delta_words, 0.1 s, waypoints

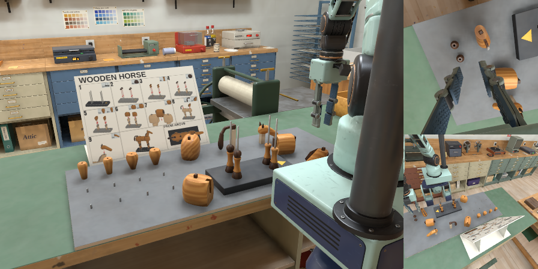R 368 337 973, -1 100 0, -91 -1 -41, 35. Base. Camera 479, -1 37 93, 100 2 0

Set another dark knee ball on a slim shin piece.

R right 25 down 54 away 10 tipaway 1 open 1 B500500500
